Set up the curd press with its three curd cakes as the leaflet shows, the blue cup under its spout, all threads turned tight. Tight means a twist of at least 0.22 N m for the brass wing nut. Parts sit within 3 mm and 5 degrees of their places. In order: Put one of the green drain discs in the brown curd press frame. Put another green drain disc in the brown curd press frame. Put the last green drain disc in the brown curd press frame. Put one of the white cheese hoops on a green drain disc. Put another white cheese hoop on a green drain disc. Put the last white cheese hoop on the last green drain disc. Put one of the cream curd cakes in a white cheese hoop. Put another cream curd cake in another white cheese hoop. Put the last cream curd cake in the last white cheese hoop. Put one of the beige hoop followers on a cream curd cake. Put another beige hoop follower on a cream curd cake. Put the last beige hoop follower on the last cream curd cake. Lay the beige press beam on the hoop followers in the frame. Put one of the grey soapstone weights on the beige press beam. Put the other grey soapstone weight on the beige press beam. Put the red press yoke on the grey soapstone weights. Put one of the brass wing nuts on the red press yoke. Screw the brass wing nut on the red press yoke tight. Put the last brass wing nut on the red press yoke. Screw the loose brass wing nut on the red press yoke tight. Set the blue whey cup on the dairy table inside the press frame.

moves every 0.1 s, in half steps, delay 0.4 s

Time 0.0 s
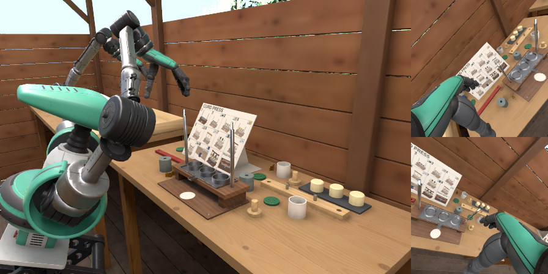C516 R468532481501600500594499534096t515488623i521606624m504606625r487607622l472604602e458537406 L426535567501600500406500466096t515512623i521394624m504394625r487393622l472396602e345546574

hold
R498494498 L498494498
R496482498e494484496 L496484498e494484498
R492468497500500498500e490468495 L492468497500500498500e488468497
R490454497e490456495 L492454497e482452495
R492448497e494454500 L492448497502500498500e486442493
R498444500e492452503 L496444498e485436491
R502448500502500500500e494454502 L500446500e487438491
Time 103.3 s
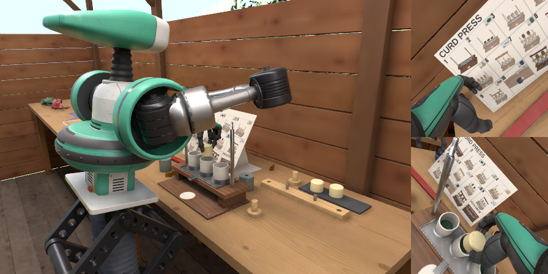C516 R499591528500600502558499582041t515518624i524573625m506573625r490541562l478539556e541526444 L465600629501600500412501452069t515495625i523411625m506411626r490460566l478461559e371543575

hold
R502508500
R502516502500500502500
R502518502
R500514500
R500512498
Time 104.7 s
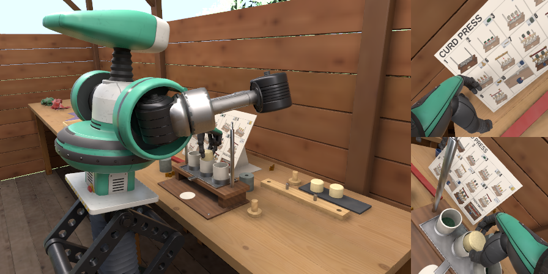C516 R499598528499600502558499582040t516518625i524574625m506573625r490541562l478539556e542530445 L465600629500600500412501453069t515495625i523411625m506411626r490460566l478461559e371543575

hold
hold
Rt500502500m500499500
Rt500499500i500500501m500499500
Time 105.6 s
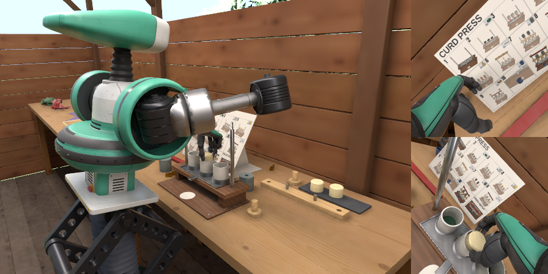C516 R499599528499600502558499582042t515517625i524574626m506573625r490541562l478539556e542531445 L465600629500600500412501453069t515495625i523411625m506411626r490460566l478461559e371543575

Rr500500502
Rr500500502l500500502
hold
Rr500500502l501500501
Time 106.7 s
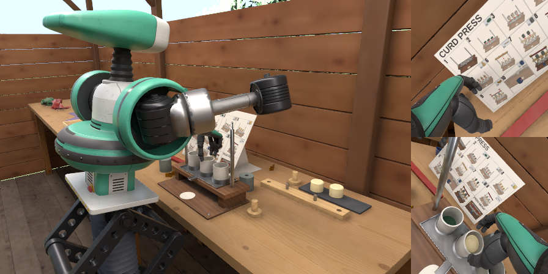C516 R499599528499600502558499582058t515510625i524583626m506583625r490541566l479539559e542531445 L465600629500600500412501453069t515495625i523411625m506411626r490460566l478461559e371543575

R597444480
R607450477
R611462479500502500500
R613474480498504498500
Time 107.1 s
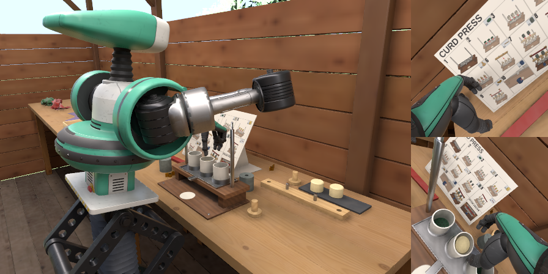C516 R507591526500600502558499582058t515510625i524583626m506583625r490541566l479539559e543527436 L465600629501600500412501453069t515495625i523411625m506411626r490460566l478461559e371543575

R615492480498506496500e501504448
R615510478496510496500e499506462
R613528480496512494500
R607540483496512494500
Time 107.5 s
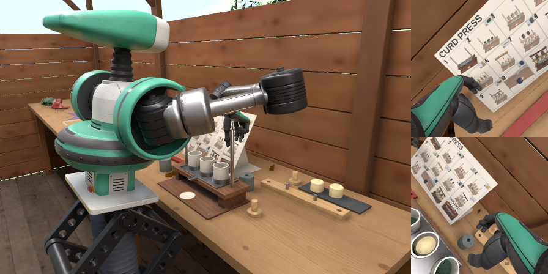C516 R527583522500600501558499581059t515510625i524583626m506583625r490541566l479539559e545525423 L465600629501600500412501453069t515495625i523411625m506411626r490460566l478461559e371543575

R603552483496512494500
R603552483495514492500
R607550479495514492500
R607544479495514492500
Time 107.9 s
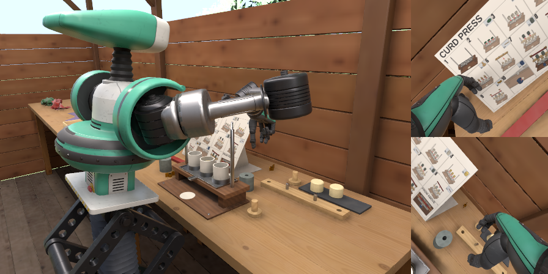C516 R553587517503600498564500577059t515510625i524583626m506583625r490541566l479539559e545528415 L465600629501600500412501453069t515495625i523411625m506411626r490460566l478461559e371543575

R609536477495514492500
R609532475495514492500
R610526473496512494500
R612524470496512494500e501508520
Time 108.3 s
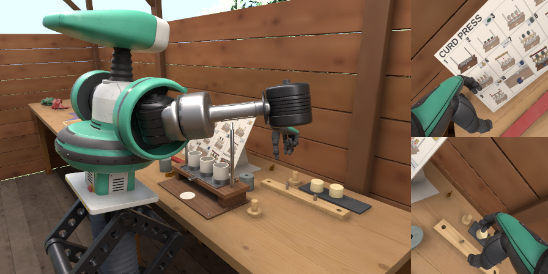C516 R574597513506600494571500570059t515510625i524583626m506583625r490541566l479539559e545533415 L465600629500600500412501453069t515495625i523411625m506411626r490460566l478461559e371543575

R610522473498510494500
R606524473498510494500
R589526478498508496500
R563528486
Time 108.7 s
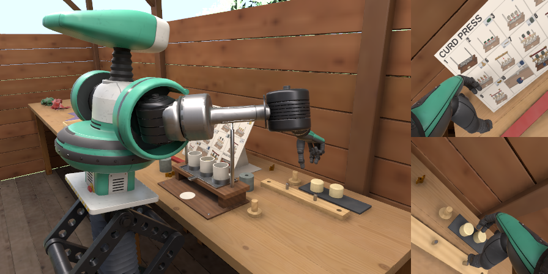C516 R597603507509599489577500564059t515510625i524583626m506583625r490541566l479539559e546536418 L465600629500600500412501452069t515495625i523411625m506411626r490460566l478461559e371543575

R534524492
R514514495500500498500
hold
hold
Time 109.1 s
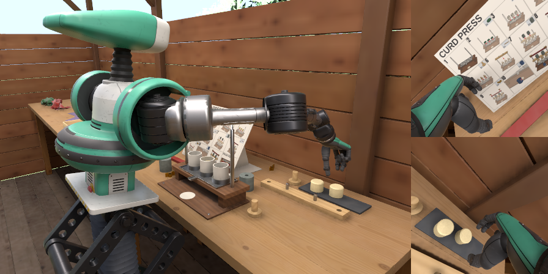C516 R615609502509599487580500559059t515510625i524583626m506583625r490541566l479539559e546540424 L465600629500600500412501452069t515495625i523411625m506411626r490460566l478461559e371543575

hold
hold
R503522516
R508544528
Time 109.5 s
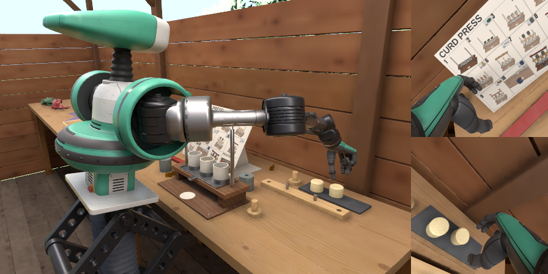C516 R617610502510599487580500559059t515510625i524583626m506583625r490541566l479539559e546541425 L465600629501600500412501453069t515495625i523411625m506411626r490460566l478461559e371543575

R506562524
R503562512
R500554504
R500538500
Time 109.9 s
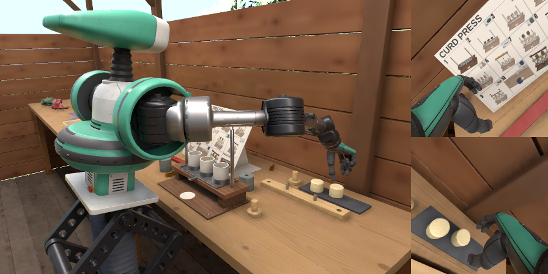C516 R617615504510599487580500559059t515510625i524583626m506583625r490541566l479539559e546544429 L465600628501600500412501452069t515495625i523411625m506411626r490460566l478461559e371543575

R500520500
hold
R500500500
hold
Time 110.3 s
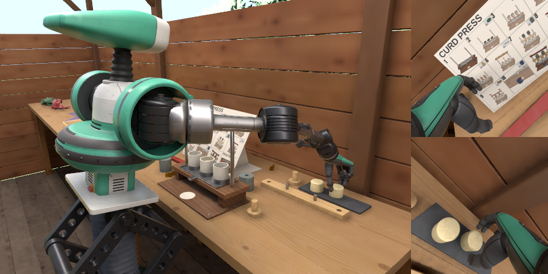C516 R618626506510599487580500559059t515510625i524583626m506583625r490541566l479539559e545549434 L465600629500600500412500453069t515495625i523411625m506411626r490460566l478461559e371543575

hold
Rt500505500i500495500m500495500
hold
Ri500495500m500495500
Rt500504500i500495500m500495500
Rt500504500i500494500m500495500
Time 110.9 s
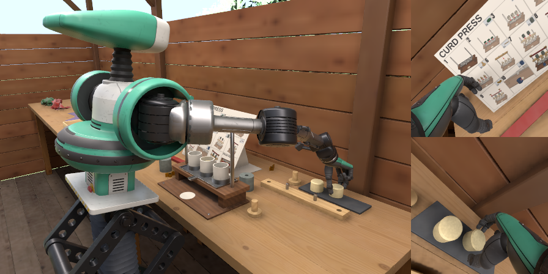C516 R618627506510599487580500559058t515510625i524583626m506583625r490541566l479539559e544550434 L465600629500600500412501452069t515495625i523411625m506411626r490460566l478461559e371543575

Rt500504500i500494500m500495500
Rt499500500i500499500m500495500
Rt500501500i500498500m500499500
Rt500505499i499497499m500499499r500500499l500500499
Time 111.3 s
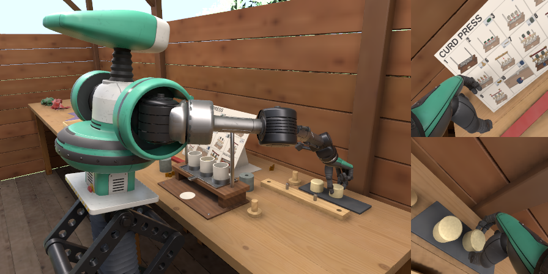C516 R618627506510599487580500559046t515516625i524577626m506576625r490541566l479539559e544550434 L465600629500600500412500452069t515495625i523411625m506411626r490460566l478461559e371543575

Rm500500499r500500497l500500498
R498488500t500506499i500497499m500499499l500500497
R494466500m500498500r500500497
R478446501t501504500
R450438505
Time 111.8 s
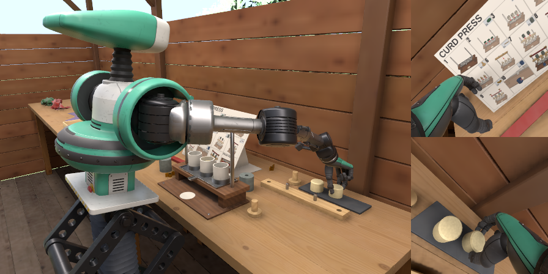C516 R618627506510599487580500559043t515516625i524574626m506573625r490541566l479539559e544550434 L465600629500600500412500453069t515495625i523411625m506411626r490460566l478461559e371543575

R424444507
R404454510
R393466513
R387470518500498502500
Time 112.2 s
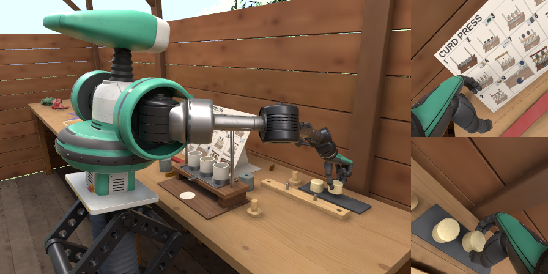C516 R616621506510599487580499559042t515517624i524574625m506573625r490541562l479539556e545546431 L465600629500600500412500453069t515495625i523411625m506411626r490460566l478461559e371543575

R387470524
R388468530498496502500e498474506
R390468535
R390468539498496502500
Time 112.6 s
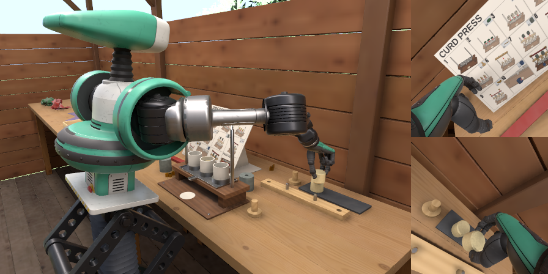C516 R596611509511599487580498560041t516517625i524574625m506573625r490541562l479539556e546538421 L465600629501600500412500453069t515495625i523411625m506411626r490460566l478461559e371543575

R391466543500494502500
R393466543500492502500
R394464541500492500500
R392466533498492500500
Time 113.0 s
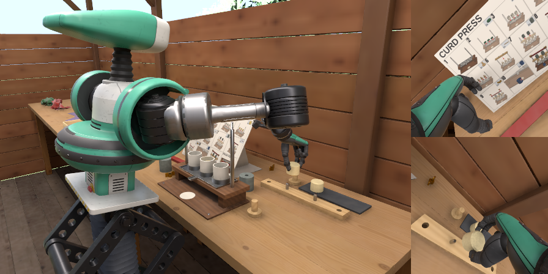C516 R574604515511599488579498561041t516518625i524574625m506573625r490541562l479539556e546533424 L465600629501600500412501453069t515495625i523411625m506411626r490460566l478461559e371543575

R389466519498492500500
R388468503
R391468483500498502500e491474521
R395472461e494476506
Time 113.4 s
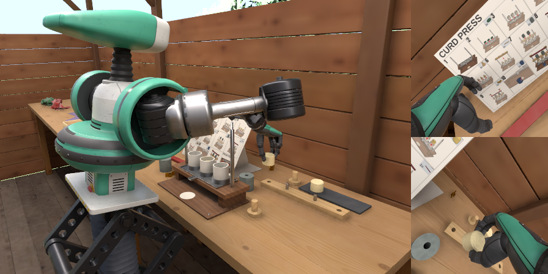C516 R555598523512599489576498565041t516518625i524574625m506573625r490541562l479539556e545531429 L465600629500600500412500453069t515495625i523411625m506411626r490460566l478461559e371543575

R404478444e494478500
R412484438
R428498447
R451510463
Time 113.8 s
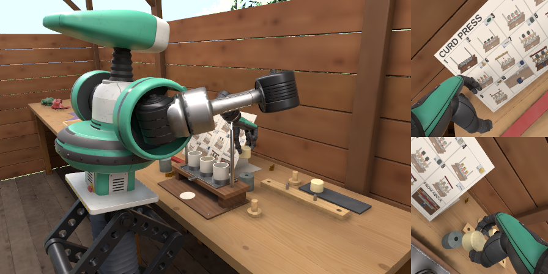C516 R532592524512599489574498568040t516518625i524574625m506573625r490541562l479539556e544527436 L465600629500600500412500452069t515495625i523411625m506411626r490460566l478461559e371543575

R475514480
R489510491
hold
hold
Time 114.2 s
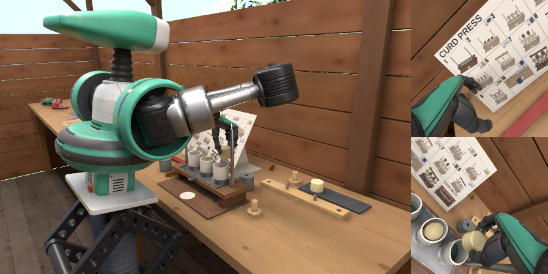C516 R513589512512599489574498568040t516518625i524573625m506572625r490541562l479539556e543523436 L465600629501600500412501453069t515495625i523411625m506411626r490460566l478461559e371543575

Rt499504499i499497500m500498499l500501499
R502500500
R504508502496500498500
R504516502494500496500
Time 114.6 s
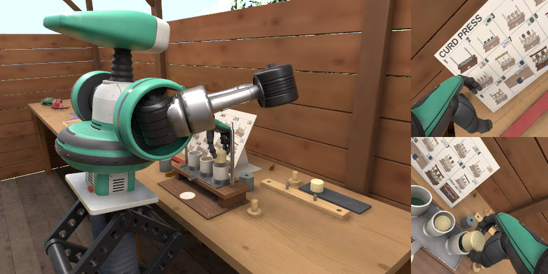C516 R511591511512599489574499568040t516518625i524573625m506572625r490541562l479539556e543524436 L465600629500600500412500453069t515495625i523411625m506411626r490460566l478461559e371543575

R502518500
R500514500
R500512500
R500512500
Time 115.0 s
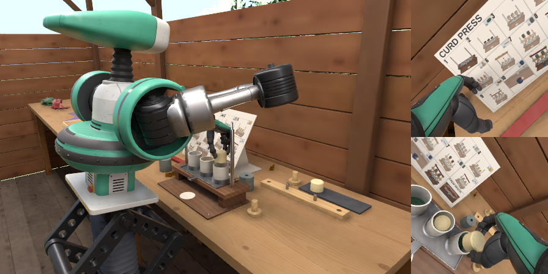C516 R511592511512599488574499568040t515518624i524573625m506572625r490541562l479540555e543524437 L465600629501600500412501453069t515495625i523411625m506411626r490460566l478461559e371543575

R500514500
R500516500
R500514500
R500512498
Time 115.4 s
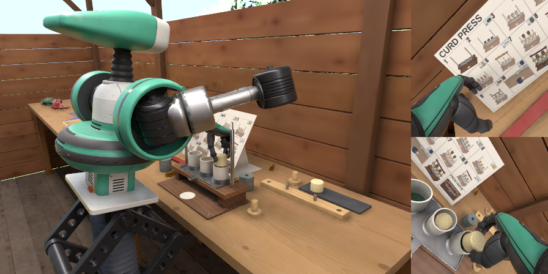C516 R512595511513598486574500568039t515518624i524573625m506572625r490541562l479540555e543526439 L465600629500600500412501453069t515495625i523411625m506411626r490460566l478461559e371543575

Rt501504500m500499500
hold
hold
hold
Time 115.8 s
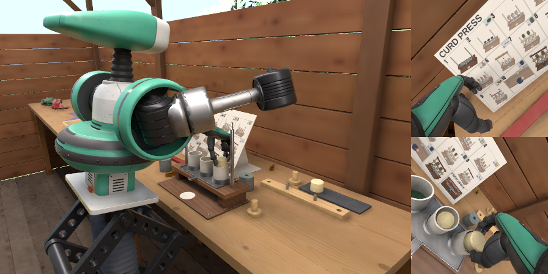C516 R512598511513598486574500568039t515518624i524573625m506572625r490541562l479540555e543527440 L465600629500600500412500452069t515495625i523411625m506411626r490460566l478461559e371543575

R500500500t500502500i500499500m500499500
Rt499500500i500499500m500500499
Rt500499500i500501500m500501500
Rt500498500i500502500m500502500
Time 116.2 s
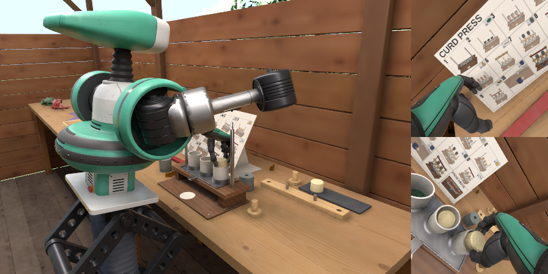C516 R512599511513598486574500568039t515519624i524573625m506572625r490541562l479540555e543527440 L465600629500600500412501452069t515495625i523411625m506411626r490460566l478461559e371543575

Rt500498500i500503500m500503501
Rt500497500i500504500m500504500
Rt500493500i500508500m500509500r500500502l500500502
Rt500494500i500507500m500508500l500499503
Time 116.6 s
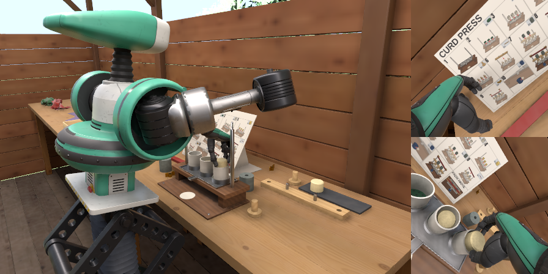C516 R512599511513598486574500568041t515517625i524573626m506572625r490541562l479540555e543527440 L465600629500600500412501453069t515495625i523411625m506411626r490460566l478461559e371543575

hold
Rt500499500r500500502l500499502
hold
Rr500500502
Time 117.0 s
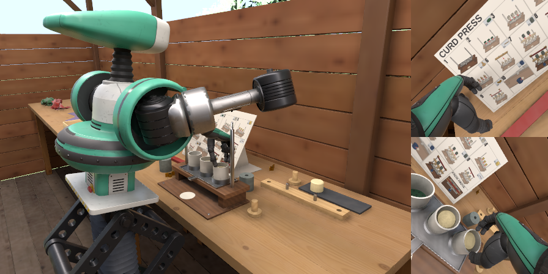C516 R512599511513598486574500568053t515512625i524581626m506580625r490541563l478540557e543527440 L465600629501600500412501453069t515495625i523411625m506411626r490460566l478461559e371543575

hold
R500498500
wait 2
R504490502
R513472507
R535466520
R565476536
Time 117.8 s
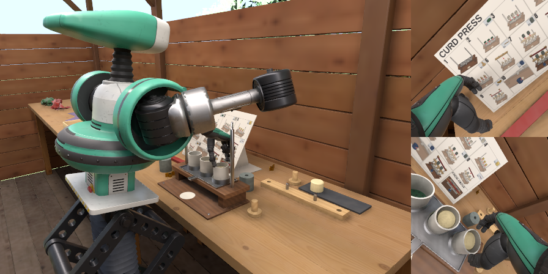C516 R512599511513598486574500568058t515510625i524583626m506583625r490541566l478539559e543527440 L465600629500600500412501453069t515495625i523411625m506411626r490460566l478461559e371543575

R587490546
R600500550502500502500
R605506547504500502500
R609508541506500504500
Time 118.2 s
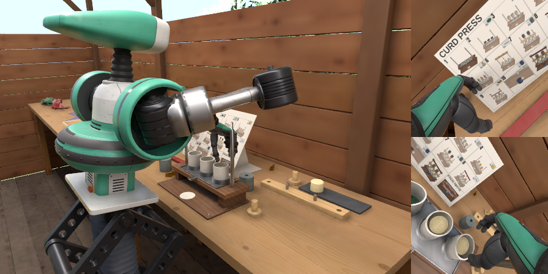C516 R519594515513598486574500568058t515510625i524583626m506583625r490541566l478539559e543525437 L465600629501600500412501453069t515495625i523411625m506411626r490460566l478461559e371543575

R612512529508500503500
R615514512510500505500
R616518498510500505500
R615520486510500505500
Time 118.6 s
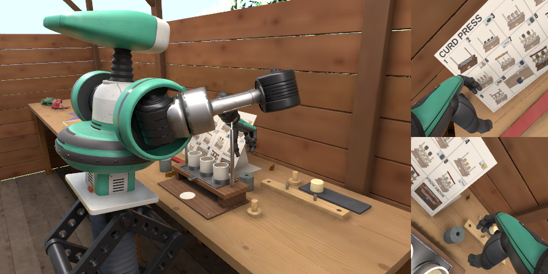C516 R539595524511599487574501568058t515510625i524583626m506583625r490541566l478539559e544528434 L465600629500600500412501452069t515495625i523411625m506411626r490460566l478461559e371543575

R613522478508500505500
R612522470509500507500
R610522469508500505500e502516472
R610522467508500505500e501514478
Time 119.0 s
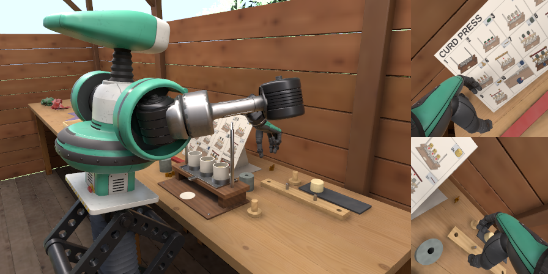C516 R560597525507599492574500567058t515510625i524583626m506583625r490541566l478539559e545531429 L465600629501600500412501453069t515495625i523411625m506411626r490460566l478461559e371543575

R606524467508500503500
R602528469506500504500
R584530474
R561532482
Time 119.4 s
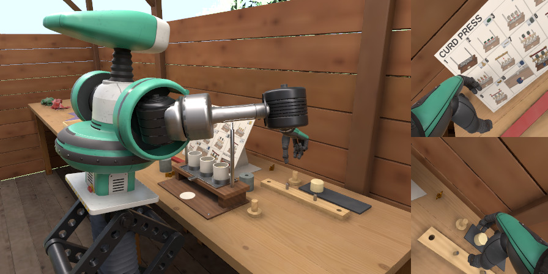C516 R585602519502600498573500568058t515510625i524583626m506583625r490541566l478539559e546536422 L465600629501600500412501453069t515495625i523411625m506411626r490460566l478461559e371543575

R533526490
R514514497
R502502500
hold
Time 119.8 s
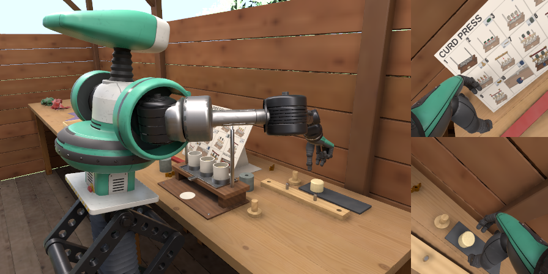C516 R601608514500600500573500568058t515510625i524583626m506583625r490541566l478539559e546539422 L465600629500600500412500453069t515495625i523411625m506411626r490460566l478461559e371543575

hold
R503522514
R504544526
R502562526
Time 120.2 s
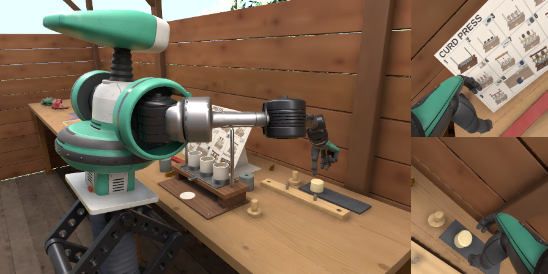C516 R604610513500600500573500568058t515510625i524583626m506583625r490541566l478539559e546542424 L465600629500600500412501453069t515495625i523411625m506411626r490460566l478461559e371543575

R503562514
R500554504
R500540500
R500520500
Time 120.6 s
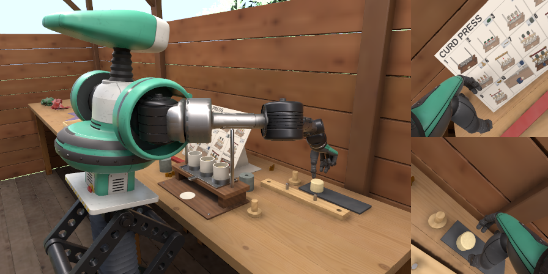C516 R604618517500600500573500568058t515510625i524583626m506583625r490541566l478539559e546546429 L465600629500600500412500452069t515495625i523411625m506411626r490460566l478461559e371543575

hold
R500500498
hold
hold
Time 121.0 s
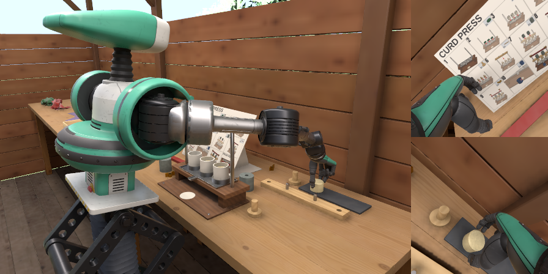C516 R604626518500600500573500568058t515510625i524583626m506583625r490541566l478539559e545550432 L465600629500600500412501453069t515495625i523411625m506411626r490460566l478461559e371543575

Rt500505500i500495500m500495500
hold
Ri500495500m500495500
Rt500504500i500495500m500495500
Rt500504500i500494500m500495500
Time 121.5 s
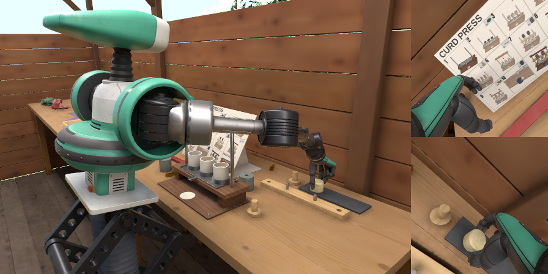C516 R604627517500600500573500568058t515510625i524583626m506583625r490541566l478539559e545550432 L465600629500600500412501452069t515495625i523411625m506411626r490460566l478461559e371543575

Rt500504500i500494500m500495500
Rt500499500i500499500m500495500
Rt500502500i500498500m500499500
Rt501505499i500497499r500500498l501500499
